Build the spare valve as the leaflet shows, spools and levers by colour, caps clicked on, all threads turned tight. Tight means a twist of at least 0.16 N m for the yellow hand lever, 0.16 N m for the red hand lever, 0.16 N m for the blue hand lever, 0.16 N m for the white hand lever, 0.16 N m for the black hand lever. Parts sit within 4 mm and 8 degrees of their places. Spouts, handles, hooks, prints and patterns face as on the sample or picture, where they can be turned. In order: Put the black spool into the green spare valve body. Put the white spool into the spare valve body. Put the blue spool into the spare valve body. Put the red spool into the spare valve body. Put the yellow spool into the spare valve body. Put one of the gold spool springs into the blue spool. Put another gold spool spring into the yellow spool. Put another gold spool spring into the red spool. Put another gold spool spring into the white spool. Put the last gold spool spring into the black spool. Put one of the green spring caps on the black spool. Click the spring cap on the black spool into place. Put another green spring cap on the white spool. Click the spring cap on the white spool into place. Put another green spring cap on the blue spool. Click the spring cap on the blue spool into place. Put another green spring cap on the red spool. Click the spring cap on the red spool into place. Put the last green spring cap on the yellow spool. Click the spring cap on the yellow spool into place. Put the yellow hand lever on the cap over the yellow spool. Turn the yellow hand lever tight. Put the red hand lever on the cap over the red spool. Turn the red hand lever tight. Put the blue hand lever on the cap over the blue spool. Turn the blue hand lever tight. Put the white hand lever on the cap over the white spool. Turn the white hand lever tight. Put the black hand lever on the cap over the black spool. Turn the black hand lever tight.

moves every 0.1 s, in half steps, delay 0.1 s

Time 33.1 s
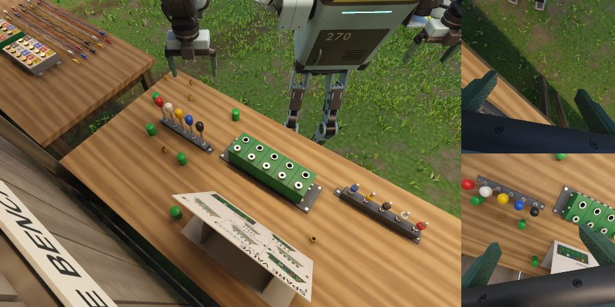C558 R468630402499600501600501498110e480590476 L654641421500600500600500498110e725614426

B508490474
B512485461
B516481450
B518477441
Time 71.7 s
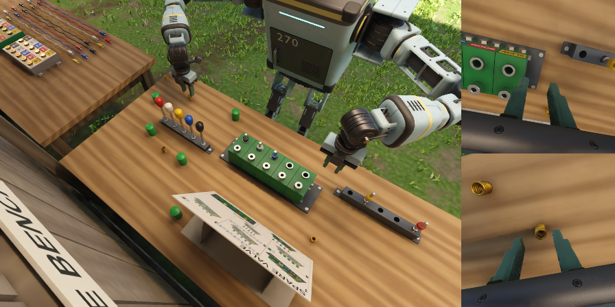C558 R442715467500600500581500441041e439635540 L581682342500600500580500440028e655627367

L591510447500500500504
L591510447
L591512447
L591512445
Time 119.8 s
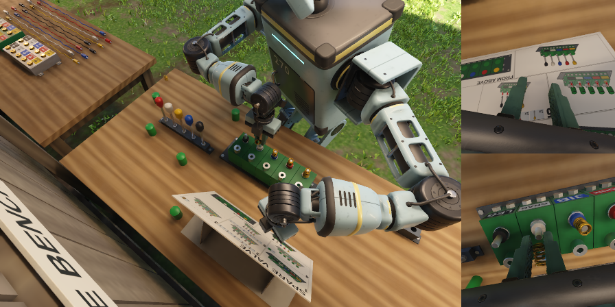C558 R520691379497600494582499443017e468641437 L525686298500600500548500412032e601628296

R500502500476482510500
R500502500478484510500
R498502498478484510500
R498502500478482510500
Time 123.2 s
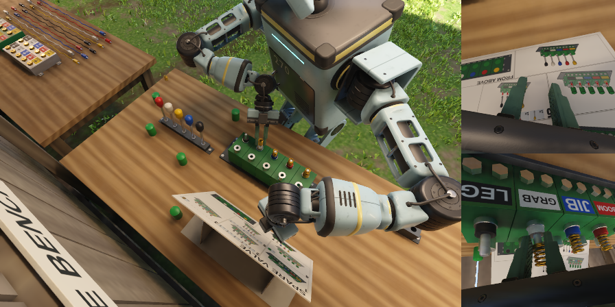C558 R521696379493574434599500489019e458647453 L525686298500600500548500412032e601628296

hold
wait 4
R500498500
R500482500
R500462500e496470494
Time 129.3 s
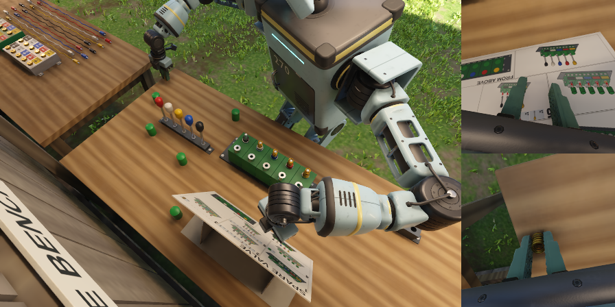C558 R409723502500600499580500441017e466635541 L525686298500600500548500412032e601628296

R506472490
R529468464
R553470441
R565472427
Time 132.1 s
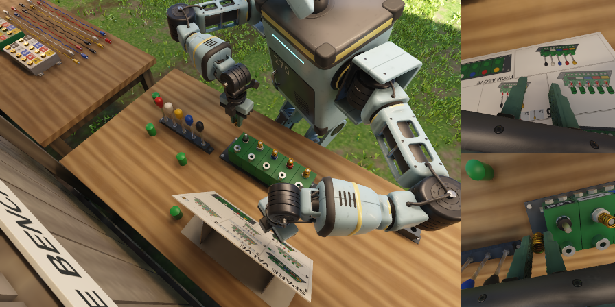C558 R501685396500600500580500440017e454624456 L525686298500600500548500412032e601628296

R520516474
R506516492
hold
R500500500
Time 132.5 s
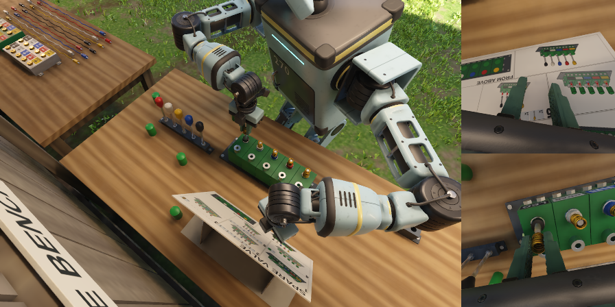C558 R507687389500600500580500440017e458626448 L525686298500600500548500412032e601628296

hold
R500500500
R500506502
R500512502
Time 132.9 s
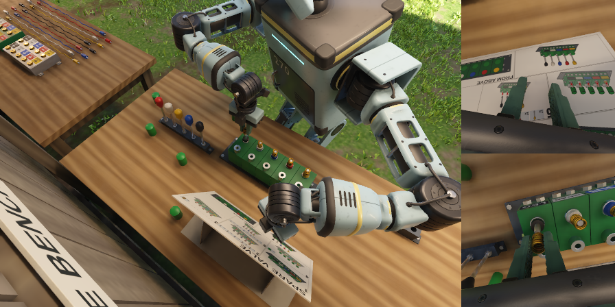C558 R507687389500600500580500441017e458626448 L525686298500600500548500412032e601628296

R500516502
R500520500
R500524500
R500530500
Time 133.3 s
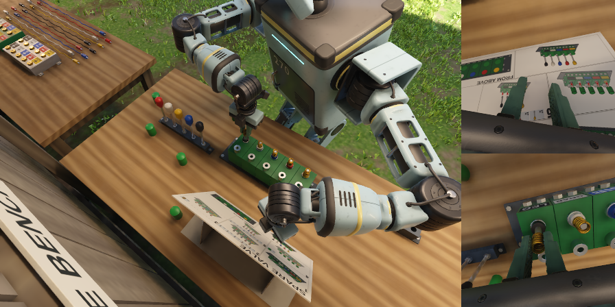C558 R507690389500600500580500440017e458628448 L525686298500600500548500412032e601628296

R500538500
R502538502
R500520502
hold
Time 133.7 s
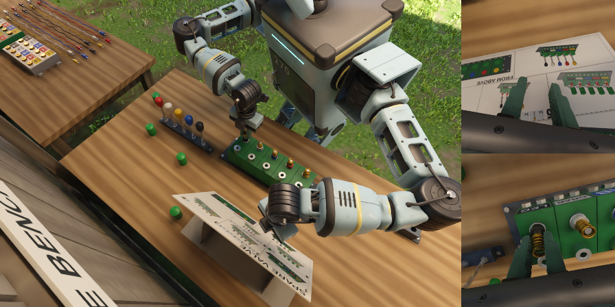C558 R507694389500600499580500441017e459630448 L525686298500600500548500412032e601628296

hold
hold
R500520502502500498515
hold
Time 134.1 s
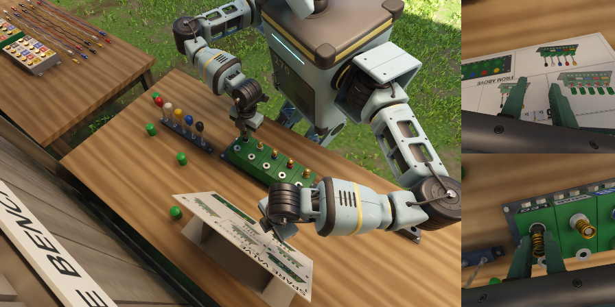C558 R507694389499600499580500441017e458630448 L525686298500600500548500412032e601628296

hold
hold
hold
hold
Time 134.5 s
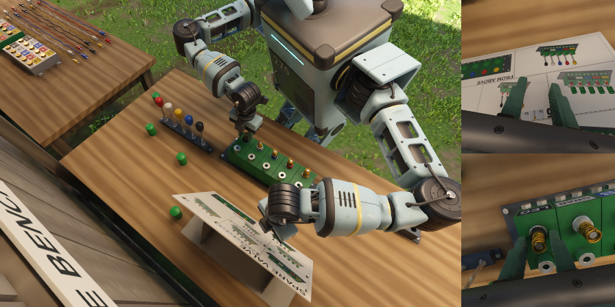C558 R507696389500600500580500441032e458631448 L525686298500600500548500412032e601628296

hold
hold
hold
R500496500 L498500502
R500484500 L488504512500494500500
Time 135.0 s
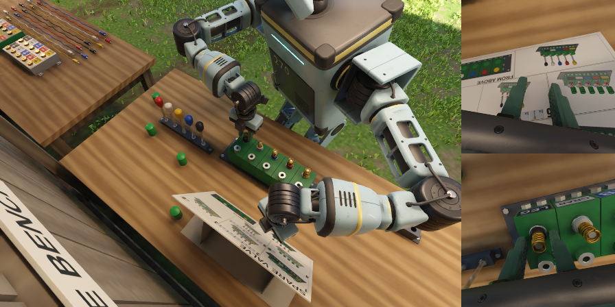C558 R507696389500600500580500441032e458631448 L525686298500600500548500412032e601628296

R500466500 L474508526500488500500
R496438502 L451512547500480500500
R490414506e496446512 L433516565500472500500
R474408518 L423520575500468500500
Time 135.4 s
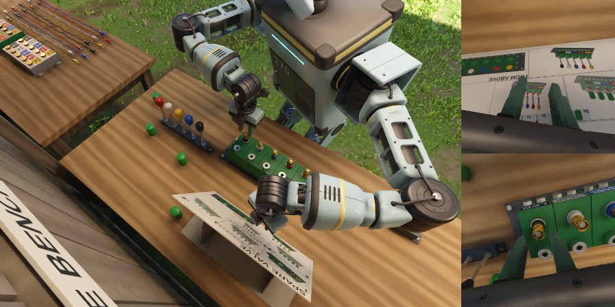C558 R506683389500600499580500441032e458624450 L515689307500600500561500421032e590629295

R455420531 L423522577500468500500
R435452547 L423522577500468500500e406508514
R419482557 L421518577500466500500e404506522
R415508561 L421520577500466500500e404510528
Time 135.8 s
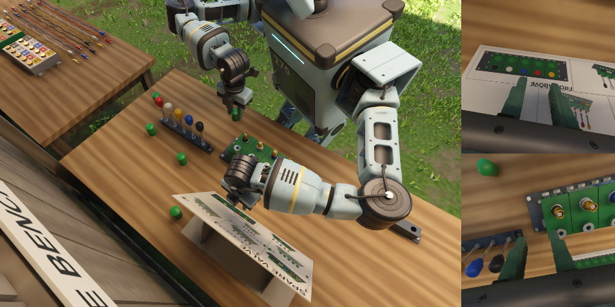C558 R493671399500600499580500441032e452618464 L498693324500600500579500438032e569632298

R415522561 L421520577500468500500e407514534
R415530561 L423522575500468500500e409516543
R415526561 L421518575500466502524e411514549
R417528561 L423520577500466502500e415514555
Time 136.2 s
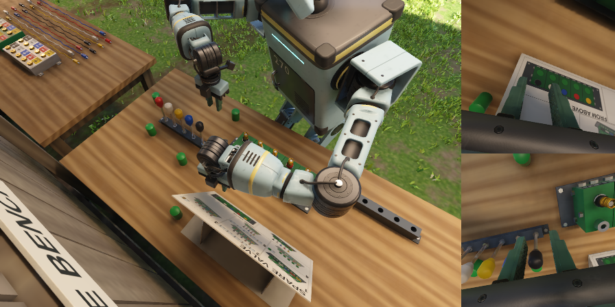C558 R477676410500600500580500441032e449621480 L483697338500600500590500457032e553634305

R415530561 L423522577500466500500e417516563
R415526559 L421518575500468502500e421514569
R415528561500500502524 L423522577500468500500e423518577
R415528561 L423520575500468500500e429516583
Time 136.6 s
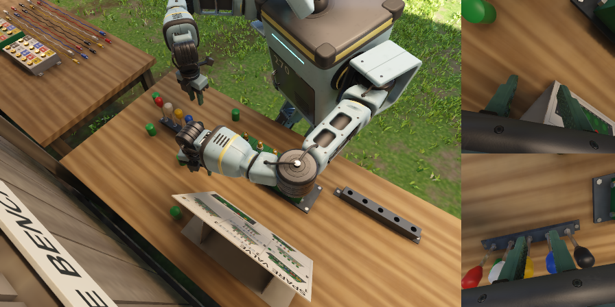C558 R458682423500600500580499441032e448625498 L465702355500600500598500481056e535637319

R415526561 L423518575500468502500e432512593
R415526561 L423520575500468502500e438512601
R417528561 L429518569500470502500
R417530561 L447516553500476500500
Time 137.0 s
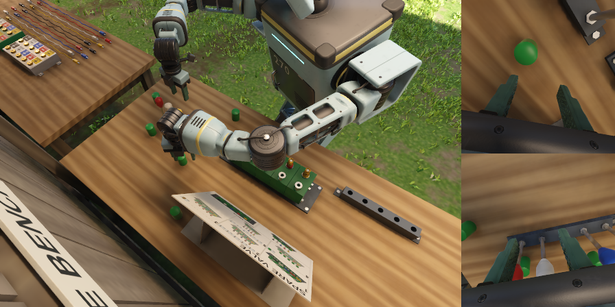C558 R438689438501600500581499441056e452629514 L446707373501600500600499508056e517641345

R415524559 L465508533500484502500
R417526559e510504524 L484504514
R417526561e508502518
R417524559
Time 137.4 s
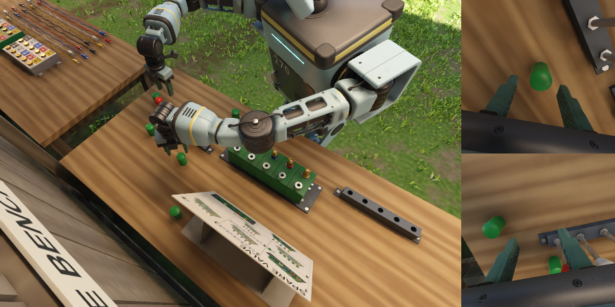C558 R419694451501600500581499441056e454630520 L442707377500600500599500515056e514642353

R417530559
R423540555
R437546545
R462546527502500502500
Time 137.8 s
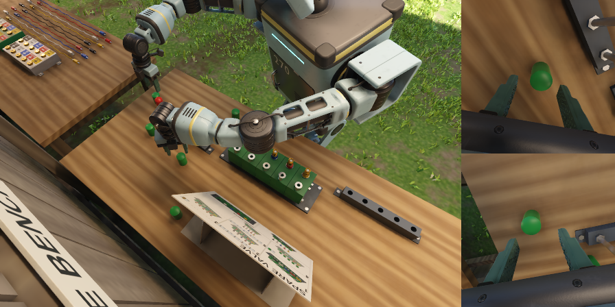C558 R404701462501600500580499441056e454633520 L442708377500600500599500515056e514642353

R484536510
R498520500500500502500 L500500500
hold
R500500500
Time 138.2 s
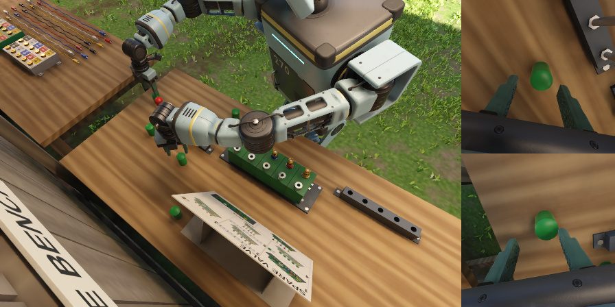C558 R401708464500600500581500441056e453636518 L442708377500600500599500515056e514642353

hold
L500504500
L504514498
L508530496
L508548496
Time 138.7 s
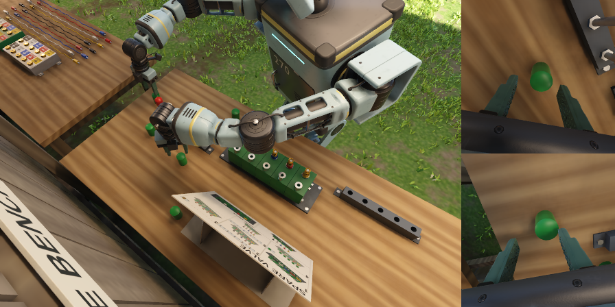C558 R400707465500600500580500441056e453636518 L442709377500600500599500515056e514642353

L504560498
L502556500
L500540502
L498520500
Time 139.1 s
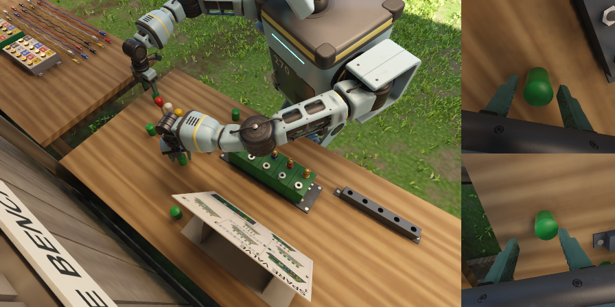C558 R400708465500600500580500441056e453636518 L443721377500600500599500515056e515650356

hold
hold
L500500500500500500460
L500500500500500500460
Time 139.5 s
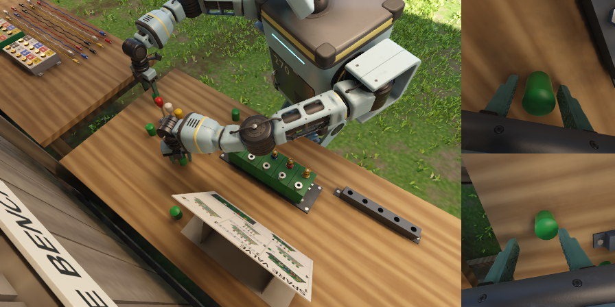C558 R400707465500600500580500441056e453636518 L443723377500600500599500515056e515650356

L500500500500500500460
L500500500500500500464
L500496500
L500484500
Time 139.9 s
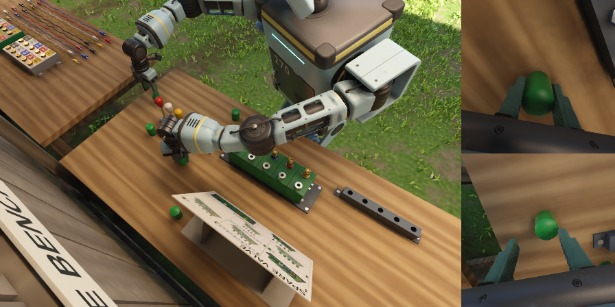C558 R400707465500600500580500441056e453636518 L443723377500600500599500515036e515650356

L504468500
L518444502500504500500e505466458
L534428505500508498500e511458440
L556430509500518498500e521462428
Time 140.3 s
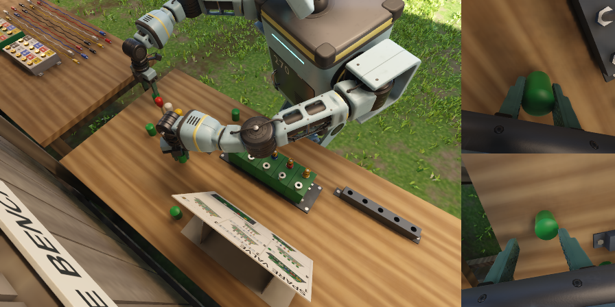C558 R400707465500600500580500441056e453636518 L445714377499600500599501513036e516644348

L580444511500528498500e531472423
L592450514500532500500e537474425
L594458514500532498500e535478437
Re498494500 L594462516500530498500e533480447
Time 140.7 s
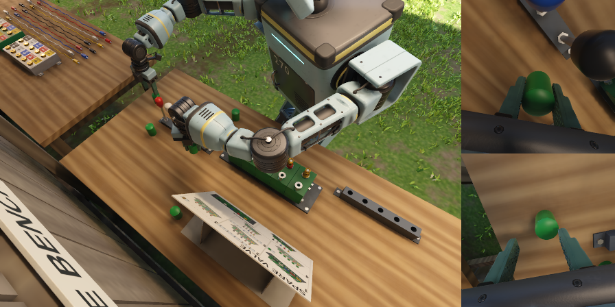C558 R400707464500600500580500441056e453636518 L463701380499600500600501493036e524638332

L594460516500530498500e533480453
L596458516500532498500e533478459
L596460516500532498500e529480464
L596460516500532498500e527480468
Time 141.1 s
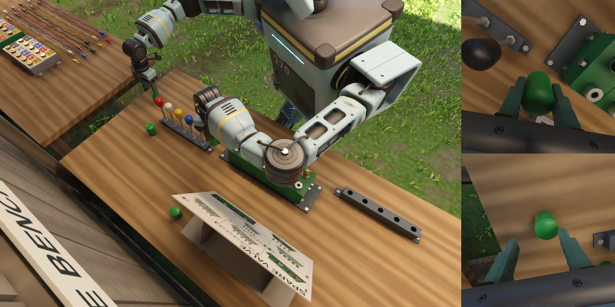C558 R401707465500600500580500441056e453635518 L483693384499600500595501470036e531633322

L594462516500530498500e524480472
L588462515500530498500e520480478
L582472513500530498500e518486482
L554494509500522498500e510496490
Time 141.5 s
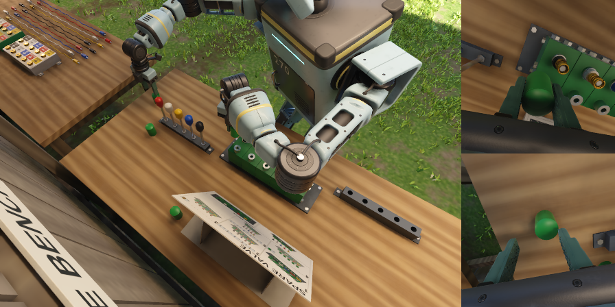C558 R400707465500600500580500441056e453635518 L501685387499600500587501451036e534630318

L524512504500514498500
L506514502500508498500
hold
hold
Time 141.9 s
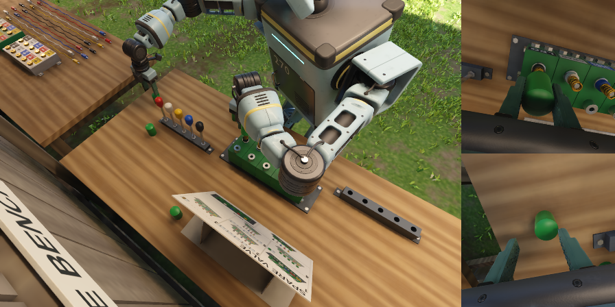C558 R401708464500600500581500441056e453635518 L508686388500600500581500441036e536630317

hold
L502508500504500500500
L502518500504500498500
L502536498
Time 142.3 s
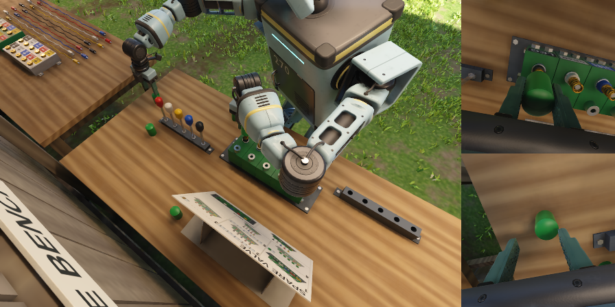C558 R400707465500600500580500441056e453635518 L508687388500600501580501441036e536631317

L500548500
L500546500
L500538500
R500500500 L500528500
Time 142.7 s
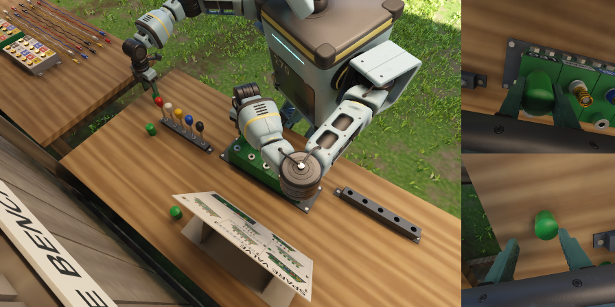C558 R400708465500600500580500441056e453635518 L508697388501600501580500441036e537638317

L500520500
L500510500
hold
hold
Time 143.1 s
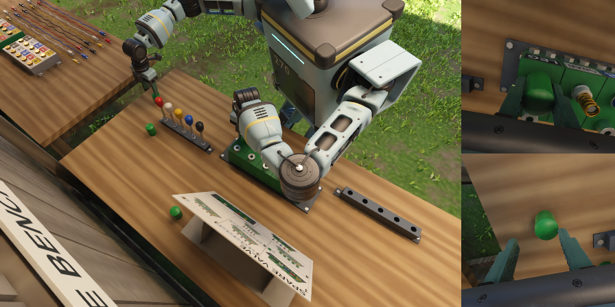C558 R401708465500600500580500441056e453635518 L508700388501600501580500441036e537639317

hold
L500502500502500500512
hold
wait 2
L500492500
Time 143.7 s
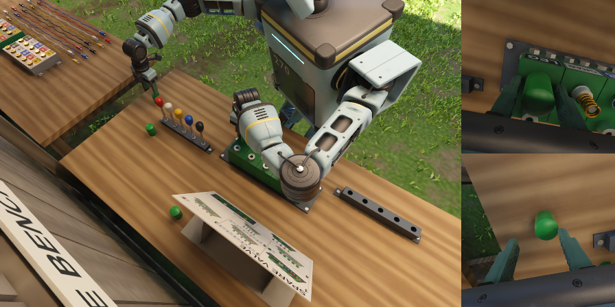C558 R401708465500600500580500441056e453635518 L508700388501600502580501441048e538640316

L500482500498500500500
L500466500
L500448500498500502500
L500444500e496460500
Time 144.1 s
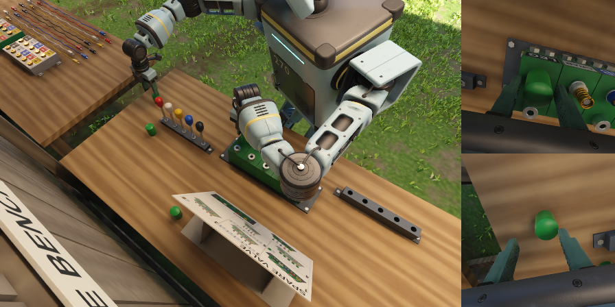C558 R400708465500600500580500441056e453635518 L508693388500600501580500441048e537636316

L500458500
L500476500
hold
L500498500
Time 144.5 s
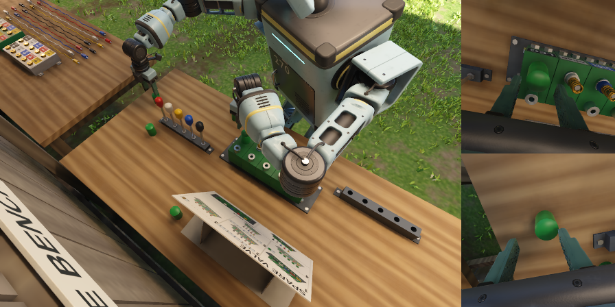C558 R401708465500600500580500441056e453635518 L508687388500600501580501441048e537631316

hold
L500500500498500500467
hold
hold
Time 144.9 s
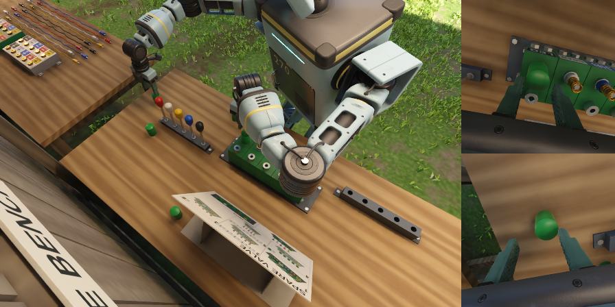C558 R401708465500600500580500441056e453635518 L508687388500600500580500441025e536631317

hold
hold
hold
L500506500
L500514500
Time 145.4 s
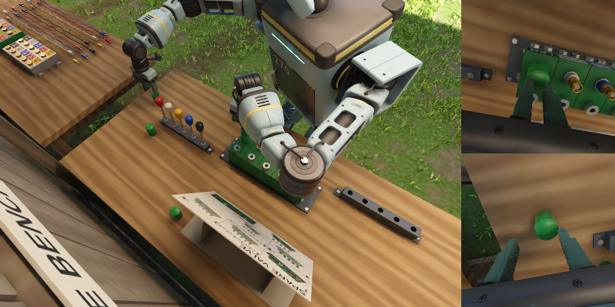C558 R401708465500600500580500441056e453635518 L508687388500600500580500441015e536631317

L500520500
L500524500
L500522500
L500528500
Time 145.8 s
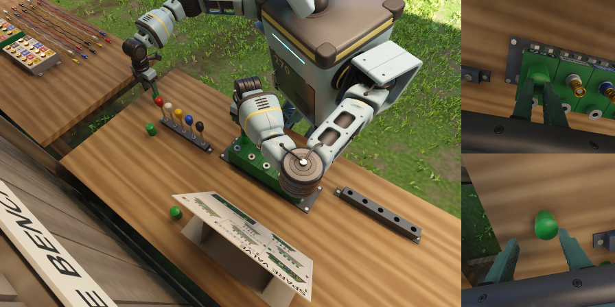C558 R401707465500600500580500441056e453635518 L508690388499600500580500441015e536633317

L500532500
hold
hold
hold
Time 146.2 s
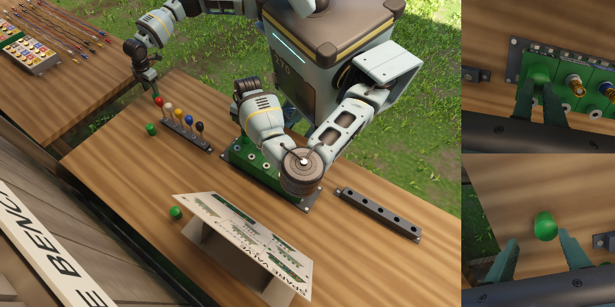C558 R401708465500600500580500441056e453635518 L508690388500600500580500441015e536633317

hold
L500518500
R498500498 L500498500
R508506494 L500460496
R518518492 L504420490
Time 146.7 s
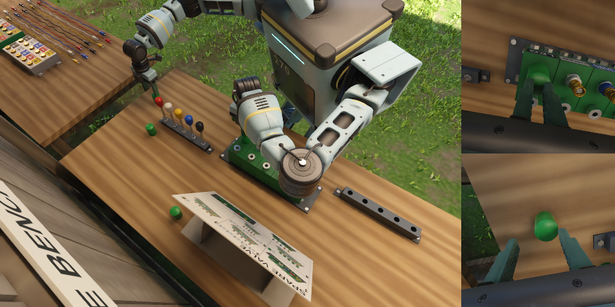C558 R401708464500600500580500441056e453636518 L508689388501600500580499441015e536633317

R518540494 L512408472
R510560498 L519420450502498500500
R504556498 L525452426e573470449
R502542500500500500460 L532480409500496500500
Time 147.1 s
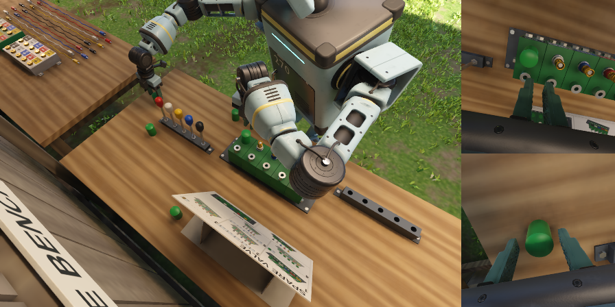C558 R404718463500600500580500441056e454639517 L511671380499600501581501441015e542624312

R500522500500500500460 L536504403
R500506500500500502460 L536518403500498498500
R500500500500500500464 L534526403500496498500
L534526405
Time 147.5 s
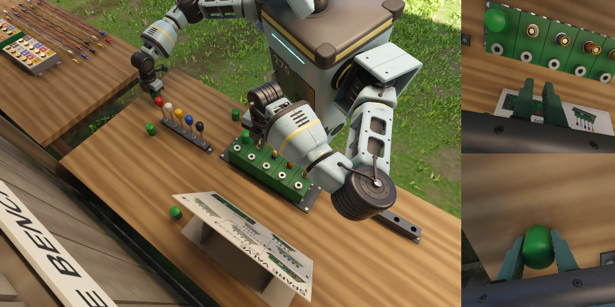C558 R404721463500600500580500441035e454641516 L520673356500600501583501444015e570625298

R500500500500500500500 L534526403498498500500
R502498500 L534524405498498500500
R502486498 L536526403500496500500
R508472492 L534526405500496500500
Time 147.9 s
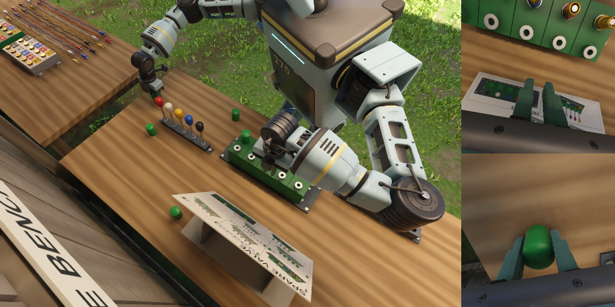C558 R404720463500600500581500441035e454641517 L528678335500600501584501445015e593629295

R534464475 L534524405
R563464455 L536524405498496500500
R579466441e498482502 L534524407
R583466437e494482494 L531524413500498500500
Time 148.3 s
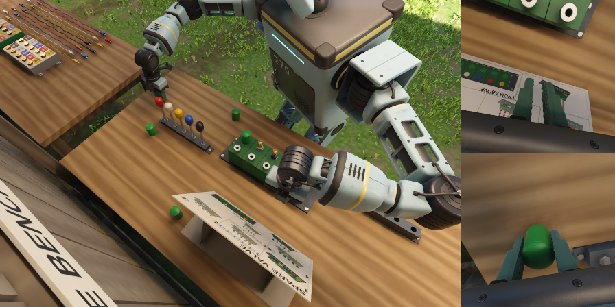C558 R413713456499600500580501441035e454639519 L534683317500600500585500447015e606629296

R583468439500500498500e494488488 L523518434
R583470439e492492480 L515512460498498500500
R583468437e490490472 L506504482
R585472439e489494466 L502502494
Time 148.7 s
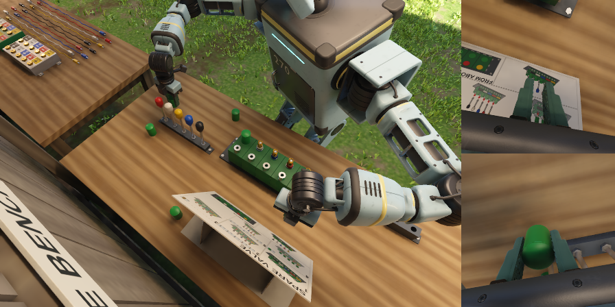C558 R431706443499600500580501441035e453635516 L539686304500600500586500448015e615629298

R583468439500500498500e487494460 L498500500500500500500
R583470439e487492454 L498500500
R583468439
R583466437
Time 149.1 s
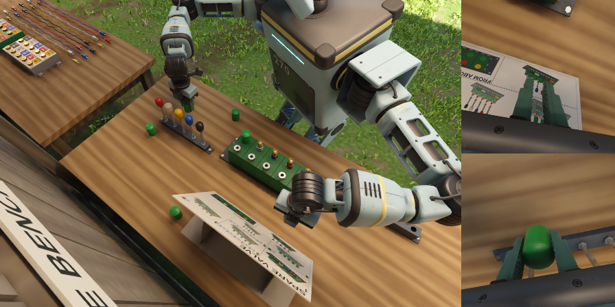C558 R452698428499600500580501440035e449633504 L539686304500600500586500448015e615629298

R585470439
R583468439
R583468439e495486422
R585468437500500498500e499482416
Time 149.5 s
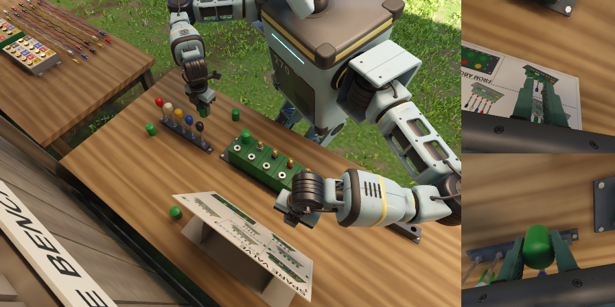C558 R470692415499600500580501440035e448631488 L539686304500600500586500448015e615629298

R585468439e505484412
R583468439e511486412
R583468439e518486408
R581468439e524484408
